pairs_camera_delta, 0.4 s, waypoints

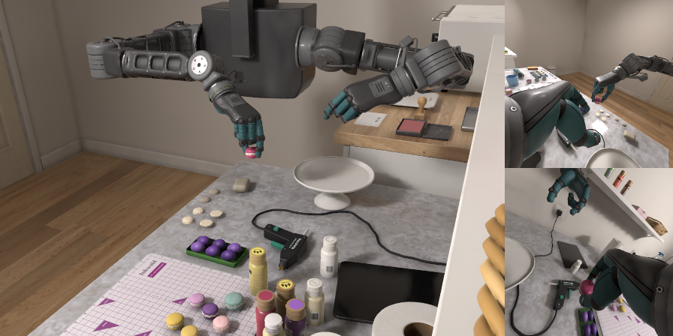R 0 -39 1082, 17 95 27, 56 13 -82, 16, tips 15 25 124, 15 69 125, 6 45 63, -10 42 56. L 192 -120 1041, -42 43 80, 84 -15 52, 32, tips 15 -14 124, 15 -79 126, 6 -44 74, -10 -40 66. Base. Camera 637, -3 -90 -43

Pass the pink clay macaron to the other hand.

R: position x=+75 y=-46 z=+40 rotation rx=-4.1 ry=-13.0 rz=-5.9 grip=-15 thumb thumb_x=+1 thumb_y=+11 thumb_z=-2 index index_x=+1 index_y=-10 index_z=-2 middle middle_x=+0 middle_y=+0 middle_z=+0 ring ring_x=+0 ring_y=+0 ring_z=+0 | L: position x=-20 y=+0 z=+34 grip=-1 thumb thumb_x=+0 thumb_y=+0 thumb_z=+0 index index_x=+0 index_y=+0 index_z=-1 middle middle_x=+0 middle_y=+0 middle_z=+0 ring ring_x=+0 ring_y=+0 ring_z=+0 | base forward=+0 left=+0 turn_left=+0.0
